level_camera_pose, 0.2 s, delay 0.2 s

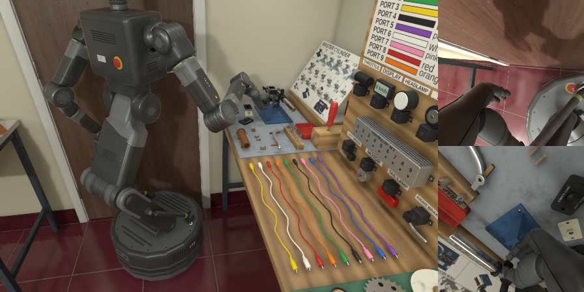R 274 564 1302, 93 7 36, -7 100 0, 2, tips 15 34 125, 16 60 126, 6 42 66, -9 39 58, -21 39 54. L -613 952 1264, 38 83 -40, 71 -54 -44, 96, tips 15 12 123, 21 -106 124, 4 -106 125, -13 -107 122, -28 -104 102. Base. Camera 1484, 0 54 84, 100 0 0
R568641575593507536493600500002t500500500i500500500m500500500r500500500l500500500 L347738566538583460571446456096t500500500i500500500m500500500r500500500l500500500 B500500500

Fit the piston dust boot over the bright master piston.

R568641579589507545491600502000t500505499i501495499l500501500
